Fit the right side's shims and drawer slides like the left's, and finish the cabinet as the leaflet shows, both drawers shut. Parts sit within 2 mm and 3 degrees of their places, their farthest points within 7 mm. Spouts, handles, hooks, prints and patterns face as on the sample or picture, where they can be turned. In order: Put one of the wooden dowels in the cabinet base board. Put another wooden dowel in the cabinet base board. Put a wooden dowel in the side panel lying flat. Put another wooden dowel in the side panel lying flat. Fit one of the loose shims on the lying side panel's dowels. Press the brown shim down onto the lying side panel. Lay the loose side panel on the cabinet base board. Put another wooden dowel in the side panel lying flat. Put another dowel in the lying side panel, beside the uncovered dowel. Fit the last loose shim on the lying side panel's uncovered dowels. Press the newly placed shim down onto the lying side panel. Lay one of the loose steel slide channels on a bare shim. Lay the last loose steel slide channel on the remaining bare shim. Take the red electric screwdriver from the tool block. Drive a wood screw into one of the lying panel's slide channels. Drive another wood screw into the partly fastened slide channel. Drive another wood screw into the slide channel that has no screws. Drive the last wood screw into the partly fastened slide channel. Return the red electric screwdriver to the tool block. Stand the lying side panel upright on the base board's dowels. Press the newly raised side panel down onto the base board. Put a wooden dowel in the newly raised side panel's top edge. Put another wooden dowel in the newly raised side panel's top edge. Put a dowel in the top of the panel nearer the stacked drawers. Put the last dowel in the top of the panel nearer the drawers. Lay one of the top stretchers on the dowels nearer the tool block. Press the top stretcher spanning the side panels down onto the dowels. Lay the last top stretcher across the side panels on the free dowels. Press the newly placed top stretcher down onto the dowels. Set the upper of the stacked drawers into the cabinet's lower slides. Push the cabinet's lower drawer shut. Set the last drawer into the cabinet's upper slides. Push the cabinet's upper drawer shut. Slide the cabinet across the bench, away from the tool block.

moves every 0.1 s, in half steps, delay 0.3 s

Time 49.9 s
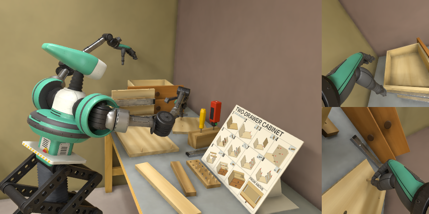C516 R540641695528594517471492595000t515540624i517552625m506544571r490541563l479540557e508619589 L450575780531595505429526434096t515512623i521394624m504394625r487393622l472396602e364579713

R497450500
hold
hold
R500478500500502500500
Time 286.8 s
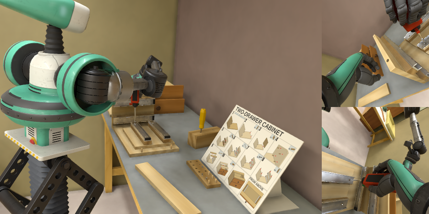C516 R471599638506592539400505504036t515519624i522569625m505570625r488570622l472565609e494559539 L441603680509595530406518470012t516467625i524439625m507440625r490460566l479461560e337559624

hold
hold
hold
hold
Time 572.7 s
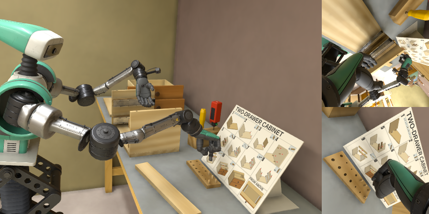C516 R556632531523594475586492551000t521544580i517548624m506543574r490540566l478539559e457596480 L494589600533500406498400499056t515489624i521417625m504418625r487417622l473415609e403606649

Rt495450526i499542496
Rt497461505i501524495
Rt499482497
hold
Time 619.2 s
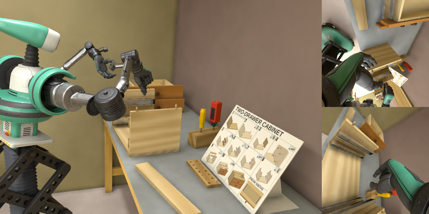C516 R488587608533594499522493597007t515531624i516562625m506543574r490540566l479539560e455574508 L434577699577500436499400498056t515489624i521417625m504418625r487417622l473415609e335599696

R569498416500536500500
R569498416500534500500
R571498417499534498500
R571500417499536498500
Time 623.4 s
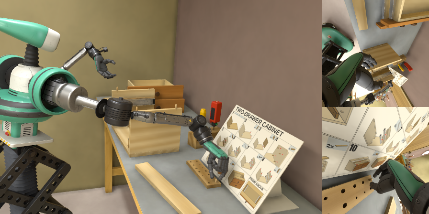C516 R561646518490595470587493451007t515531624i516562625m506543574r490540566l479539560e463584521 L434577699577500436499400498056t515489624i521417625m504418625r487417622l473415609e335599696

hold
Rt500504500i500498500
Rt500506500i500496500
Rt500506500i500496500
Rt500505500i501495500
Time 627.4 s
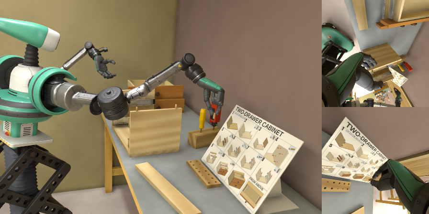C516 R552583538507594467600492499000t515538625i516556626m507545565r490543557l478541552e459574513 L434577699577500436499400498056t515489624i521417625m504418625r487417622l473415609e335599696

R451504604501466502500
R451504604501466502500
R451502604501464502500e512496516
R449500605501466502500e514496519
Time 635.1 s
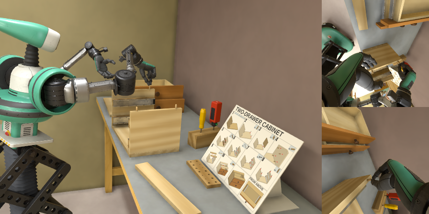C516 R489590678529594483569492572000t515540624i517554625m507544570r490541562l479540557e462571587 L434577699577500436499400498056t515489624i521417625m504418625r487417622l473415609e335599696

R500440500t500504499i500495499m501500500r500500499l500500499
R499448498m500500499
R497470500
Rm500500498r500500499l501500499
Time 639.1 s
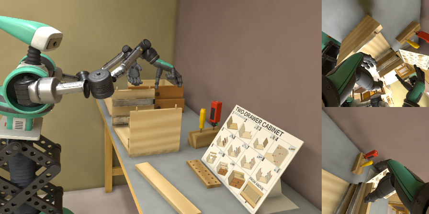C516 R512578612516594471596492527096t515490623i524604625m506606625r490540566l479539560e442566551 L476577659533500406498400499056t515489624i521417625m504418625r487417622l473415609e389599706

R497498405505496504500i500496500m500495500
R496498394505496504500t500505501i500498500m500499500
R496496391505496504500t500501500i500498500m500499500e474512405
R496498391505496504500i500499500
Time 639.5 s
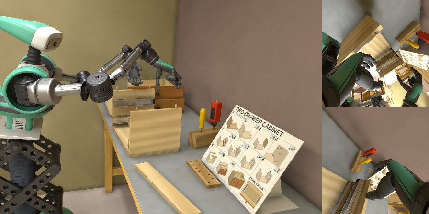C516 R512578601516595474596492528079t515500624i524595626m506593625r490540566l479539560e441569537 L476577659533500406498400499056t515489624i521417625m504418625r487417622l473415609e389599706

R498498390505496504500
R498498390505496504500
R498498390505496504500
R496498391504496505500
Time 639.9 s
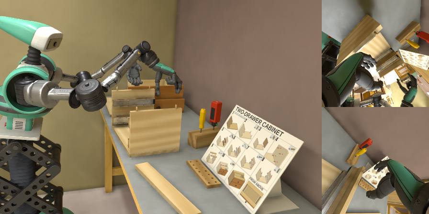C516 R510578579515596478595493531075t515502624i524592625m506592625r490540566l479539560e435572519 L476577659533500406498400499056t515489624i521417625m504418625r487417622l473415609e389599706

R496498391504494505500
R496498391505494504500e453500443
R498500390505496504500
R495500389506496505500
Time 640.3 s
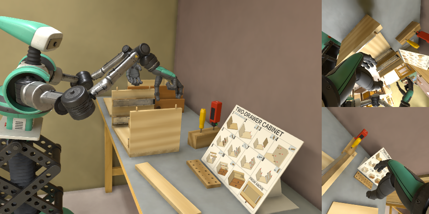C516 R510578556513598482594494534075t515502624i524592625m506592625r490540566l479539560e426574505 L476577658533500406498400499056t515489624i521417625m504418625r487417622l473415609e389599706

R496506391505496506500
R497516392505496504500
R497534400505496504500
R495556414506494505500
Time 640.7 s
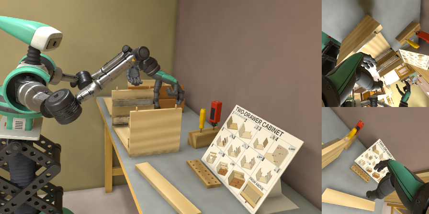C516 R508578531510599487592496538075t515502624i524592625m506592625r490540566l479539560e417574496 L476577658533500406498400499056t515489624i521417625m504418625r487417622l473415609e389599706

R497576430506494505500
R498594454505494506500
R498604474505494506500
R500608490506494505500
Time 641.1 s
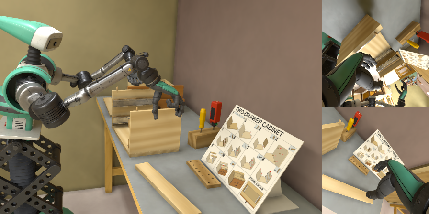C516 R507587514507599492591497541075t515502624i524592625m506592625r490540566l479539560e409576490 L476577658533500406498400499056t515489624i521417625m504418625r487417622l473415609e389599706

R499608496505496504500
R497608500505496504500
R498608501505496504500
R498606501505496504500
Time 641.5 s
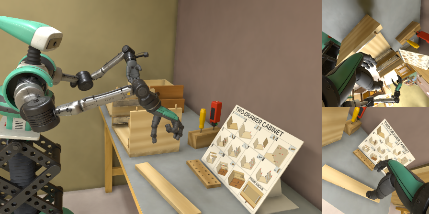C516 R507611509504600496589498545075t515502624i524592625m506592625r490540566l479539560e404579487 L476577658533500406498400499056t515489624i521417625m504418625r487417622l473415609e389599706

R498600501504496505500
R497584500502496503500
R499566498e508506504
R500536500
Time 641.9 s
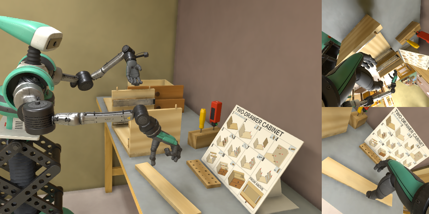C516 R507633510501600500588500547075t515502624i524592625m506592625r490540566l479539560e404582487 L476577658533500406498400499056t515489624i521417625m504418625r487417622l473415609e389599706

R500510500502500499500
hold
hold
R500514500
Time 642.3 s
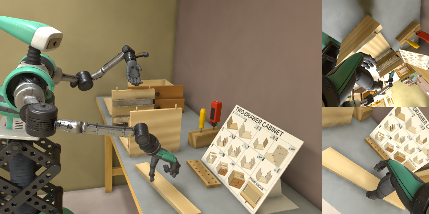C516 R507642510500600500588500548075t515502624i524592625m506592625r490540566l479539560e405583488 L476577658533500406498400499056t515489624i521417625m504418625r487417622l473415609e389599706

R498530501
R498536501
R497532500498500501500
R500524500
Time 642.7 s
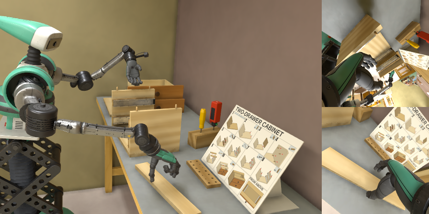C516 R507644510500600501588499548075t515502624i524592625m506592625r490540566l479539560e405583488 L476577658533500406498400499056t515489624i521417625m504418625r487417622l473415609e389599706

R500518500
R500510500
hold
hold
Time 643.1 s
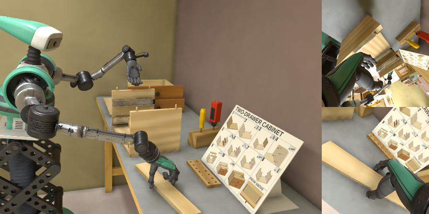C516 R507650510500600500588500548075t515502624i524592625m506592625r490540566l479539560e406585489 L476577658533500406498400499056t515489624i521417625m504418625r487417622l473415609e389599706

Rt500504500i500498500m500497500
Rt500506500i500495500m500495500
Rt500506500m500495500
Rt500506500i500495500m500495500
Rt500505500i500495500m500495500
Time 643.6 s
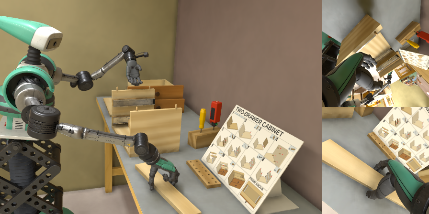C516 R507651510500600500587500548069t515505624i524590625m506589625r490540566l479539560e406585489 L476577658533500406498400499056t515489624i521417625m504418625r487417622l473415609e389599706

Rt500505500i500495500m500495500
Rt500499500i500495500m500495500
Rt500503500i500499500m500499500
Rt501512499i500496499m500496499r500500498l500500498
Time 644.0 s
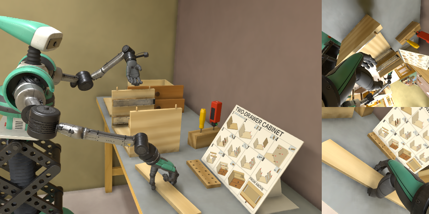C516 R507651510500600500588500548058t515511624i524584625m506584625r490540566l479539560e406585489 L476577658533500406498400499056t515489624i521417625m504418625r487417622l473415609e389599706

Rt501521498i499493500m500493499r500500497
Rt501521497i499491499m500491498l501500497
Rt501521497i499489499m500489498r500500497
Ri499488499r500500497l501501497
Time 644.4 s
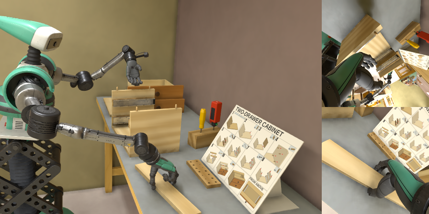C516 R507651510500600500588500548056t515512624i524583625m506583625r490540564l479539558e406585489 L476577658533500406498400499056t515489624i521417625m504418625r487417622l473415609e389599706

Rr500500497
Rr500500497l500500498
Rr500500497l500500498
Le490484517
L499500498e480466533
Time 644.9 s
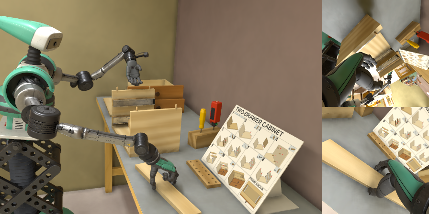C516 R507651510500600500588500548055t515513624i523582625m506583625r491540560l479540554e406585489 L476577658533500406498400499056t515489624i521417625m504418625r487417622l473415609e389599706

Ri499489499r499501499l500501499 Le476456538
Le476454535
Le478452531
Rr500501499l500501499 L498500501e479452526
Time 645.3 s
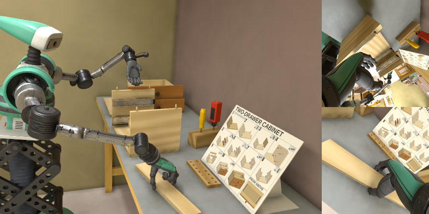C516 R507651510500600500587500548055t515513624i523582625m506582625r490540558l479540552e406585489 L476577658533500406497400499056t515489624i521417625m504418625r487417622l473415609e385594711

L498500501e481452522
Le483452518
Rr500502499 L498502501e484454515
Le486452511
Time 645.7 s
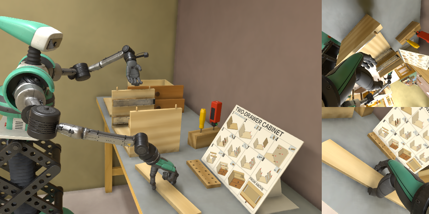C516 R507651510500600500587500548055t515513624i523582625m506582625r490541557l478541552e406585489 L476576658533500406497400499056t515489624i521417625m504418625r487417622l473415609e381584717

Le490456507
hold
hold
hold
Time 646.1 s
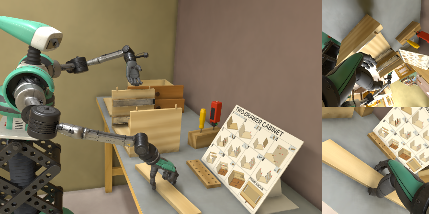C516 R507651510500600500588500548055t515513624i523582625m506582625r490543556l478542551e406585489 L476577658533500406497400499056t515489624i521417625m504418625r487417622l473415609e378575719

L501498512507506502500
L502498523514512502500
L505496534521516502500
L506496538527520502500
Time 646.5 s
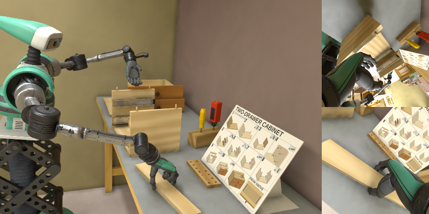C516 R507651510500600500588500548055t515513624i523582625m506582625r490543556l478542551e406585489 L476577659533501406497400498056t515489624i521417625m504418625r487417622l473415609e378573719

L507494542528522501500
L506496545530522500500
L506496545532522499500
L505494544530524497500
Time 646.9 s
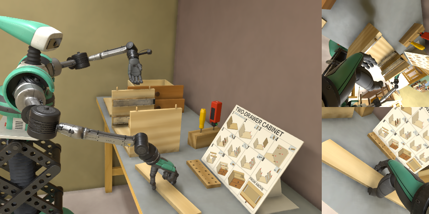C516 R507651510500600500588500548055t515513624i523582625m506582625r490543556l478542551e406585489 L476577666521516404498402483056t515489624i521417625m504418625r487417622l473415609e385568714

L504494542530524497500
L504496542529522496500
L500494540530522493500
L496494538530522493500
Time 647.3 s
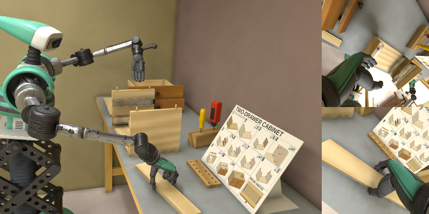C516 R507651510500600500588500548055t515513624i523582625m506582625r490543556l478542551e406585489 L477577675505536407492407463056t515489624i521417625m504418625r487417622l473415609e391562706

L492496533528522491500
L486498528528524491500
L478496524529524488500e476482521
L472496523528522487500
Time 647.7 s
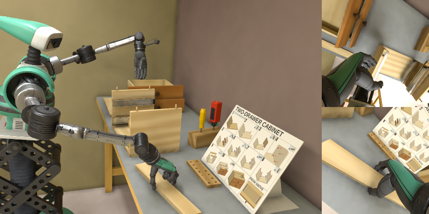C516 R507651510500600500588500548055t515513624i523582625m506582625r490543556l478542551e406585489 L476576684493555417481417447056t515489624i521417625m504418625r487417622l473415609e394557702

L466496521528522487500
L462498516525522486500
L458496511524524485500
L458496511525524484500
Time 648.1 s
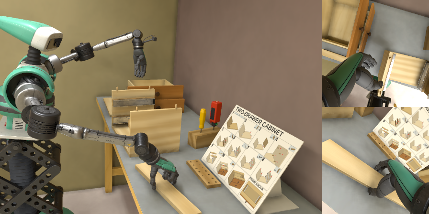C516 R507651510500600500588500548055t515513624i523582625m506582625r490543556l478542551e406585489 L470577690486573433463434435056t515489624i521417625m504418625r487417622l473415609e387555708

L457496512525522484500
L457496512522522483500
L456498511521524482500
L456498511520524480500
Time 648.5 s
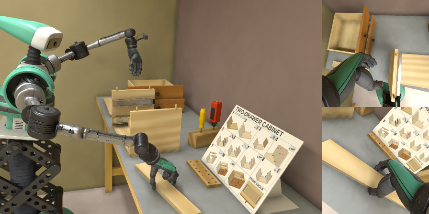C516 R507651510500600500587500548055t515513624i523582625m506582625r490543556l478542551e406585489 L462577693485586450445451432056t515489624i521417625m504418625r487417622l473415609e377555716

L454498512520522480500
L455498513519522478500
L455498513519524478500e428514527
L455498513518524477500
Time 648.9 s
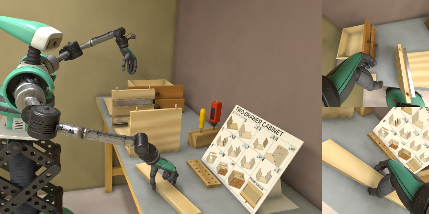C516 R507651510500600500587500548055t515513624i523582625m506582625r490543556l478542551e406585489 L454577696490593464430468436056t515489624i521417625m504418625r487417622l473415609e365557723

L455498513516522475500
L455500513515522476500
L455502513515522476500
L455500513514524475500
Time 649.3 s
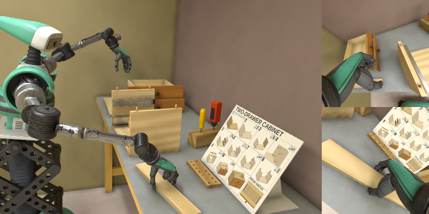C516 R507651510500600500587500548055t515513624i523582625m506582625r490543556l478542551e406585489 L445577699502598478417489445056t515489624i521417625m504418625r487417622l473415609e349562729

L454500515511524474500
L455500513509522476500
L463500510509518478500
L472500509507514482500
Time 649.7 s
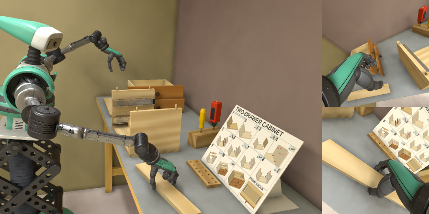C516 R507651510500600500587500548055t515513624i523582625m506582625r490543556l478542551e406585489 L437577703517598488409511460056t515489624i521417625m504418625r487417622l473415609e332569730

L484500505
hold
L500500500500500500500
hold
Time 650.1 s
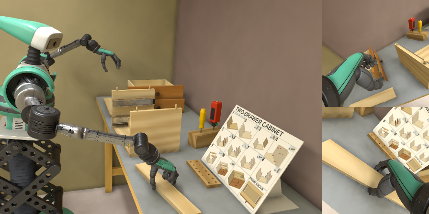C516 R507651510500600500588500548055t515513624i523582625m506582625r490543556l478542551e406585489 L430577705530595491408526472056t515489624i521417625m504418625r487417622l473415609e320575729

hold
R500484500
R500466500
R500444500
R500430500
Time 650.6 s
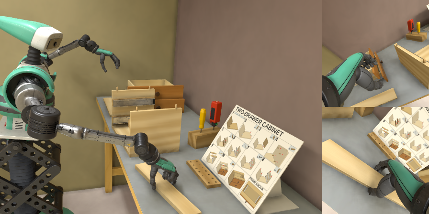C516 R507650510500600500587500548055t515513624i523582625m506582625r490543556l478542551e406585488 L430577705530595491408526472056t515489624i521417625m504418625r487417622l473415609e320575729

R500412500500502500500
R500398500
R500388500500502500500
R501386502500502500500
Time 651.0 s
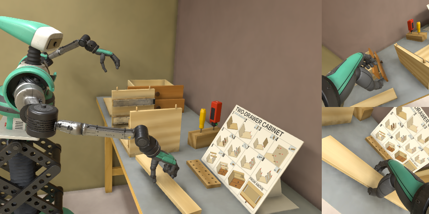C516 R507637510500600500588500548055t515513624i523582625m506582625r490543556l478542551e405582487 L430577705530595491408526472056t515489624i521417625m504418625r487417622l473415609e320575729

R503386500500504500500
R501386502
R500386507500502500500
R499388516500504500500
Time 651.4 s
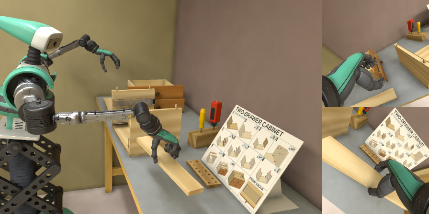C516 R507617509500600500588500547055t515513624i523582625m506582625r490543556l478542551e405579488 L430577705530595491408526472056t515489624i521417625m504418625r487417622l473415609e320575729

R500396537e530480520
R499408558500504500500e532480523
R497428580
R496450595497504500500
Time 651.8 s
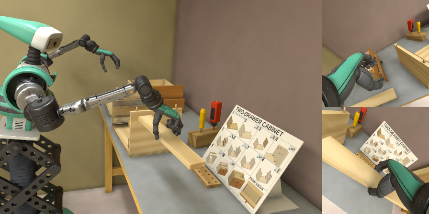C516 R507594512500600501590500544055t515513624i523582625m506582625r490543556l478542551e411576491 L430577705530595491408526472056t515489624i521417625m504418625r487417622l473415609e320575729

R497472607
R497484610500502500500
R495494611
R494498612502502499500
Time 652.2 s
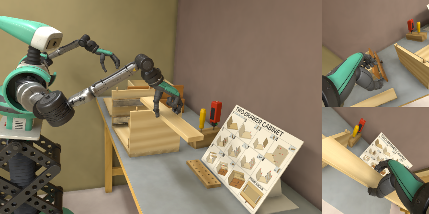C516 R507581531500600499591500542055t515513624i523582625m506582625r490543556l478542551e418574496 L430577705530595491408526472056t515489624i521417625m504418625r487417622l473415609e320575729

R495498614502504499500e531496534
R494498612e537490543
R495496611500502500500
R494500612500502500500
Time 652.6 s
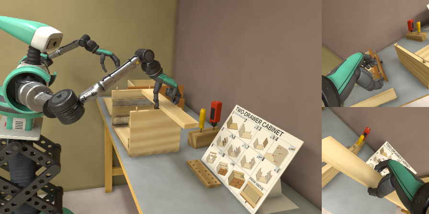C516 R506581551500600500591500541055t515513624i523582625m506582625r490543556l478542551e424574503 L430577705530595491408526472056t515489624i521417625m504418625r487417622l473415609e320575729

R495498611
R494498612500502500500
R495496611
R494498612500502500500e529484573
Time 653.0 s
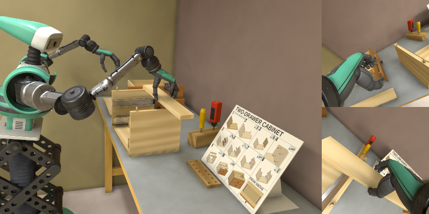C516 R506581575500600500592500539055t515513624i523582625m506582625r490543556l478542551e433573514 L430577705530595491408526472056t515489624i521417625m504418625r487417622l473415609e320575729

R495498611t502521497i500490499m499489498e525482574
R494496612502504499500e521482579
R495498611
R495496611
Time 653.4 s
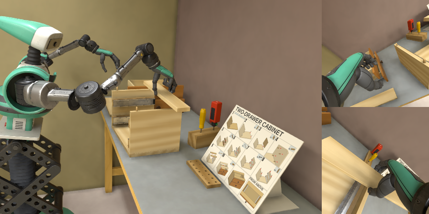C516 R505581598499600499593501537055t515513624i523582625m506582625r490543556l478542551e439570530 L430577705530595491408526472056t515489624i521417625m504418625r487417622l473415609e320575729

R493500608499502498500
R493498605
R495502586500502500500
R497508562
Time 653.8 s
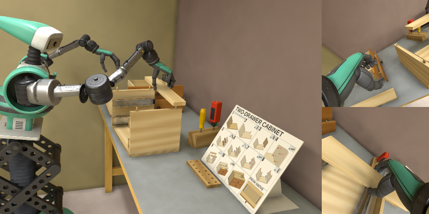C516 R505581621499600500593501536055t516513624i524582625m505582625r490543556l478542551e442567548 L430577705530595491408526472056t515489624i521417625m504418625r487417622l473415609e320575729

R498518531502502499500
R499526508
R499520498t500521497
hold
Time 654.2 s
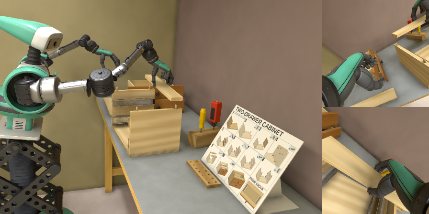C516 R504582637499600499594501535055t516513624i524582625m505582625r490543556l478542551e441566561 L430577705530595491408526472056t515489624i521417625m504418625r487417622l473415609e320575729

hold
hold
R497508500489498498500
R499516498482498496500
